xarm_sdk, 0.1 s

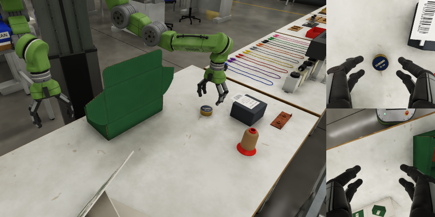R 439 -180 126, 17 -1 -99, 0 100 -1, 90, tips 18 -53 147, 18 53 147, -18 53 147, -18 -54 147. L 557 474 83, 0 0 -100, 97 26 0, 79, tips 18 47 146, 18 -47 147, -18 -47 147, -18 47 147. Base. Camera 1194 -176 663, -68 42 -60, 51 86 3
right.set_servo_cartesian([438.7, -180.0, 126.1, -179.6, 9.7, -180.0])
right.set_gripper_position(606)
right.move_thumb(18.3, -53.0, 146.6)
right.move_index(18.4, 52.9, 146.7)
right.move_middle(-18.4, 52.8, 146.6)
right.move_ring(-18.4, -53.6, 146.9)
left.set_servo_cartesian([557.3, 473.6, 82.9, -179.8, -0.1, 105.0])
left.set_gripper_position(530)
left.move_thumb(18.0, 47.4, 146.5)
left.move_index(18.4, -47.3, 146.5)
left.move_middle(-18.4, -47.0, 146.8)
left.move_ring(-18.4, 47.1, 146.8)
base.move(0.0, 0.0, 0.0)

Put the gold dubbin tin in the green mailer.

right.set_servo_cartesian([439.0, -180.4, 125.8, -179.7, 9.7, -180.0])
right.set_gripper_position(612)
right.move_thumb(18.3, -53.3, 146.8)
right.move_index(18.4, 52.5, 146.7)
right.move_middle(-18.4, 53.1, 146.6)
right.move_ring(-18.4, -53.3, 147.0)
left.set_servo_cartesian([560.3, 454.6, 52.5, -180.0, -0.2, 105.0])
left.set_gripper_position(532)
left.move_thumb(18.0, 47.6, 146.5)
left.move_index(18.4, -47.1, 146.5)
left.move_middle(-18.4, -47.1, 146.8)
left.move_ring(-18.4, 47.3, 146.8)
base.move(0.2, 0.0, 0.0)
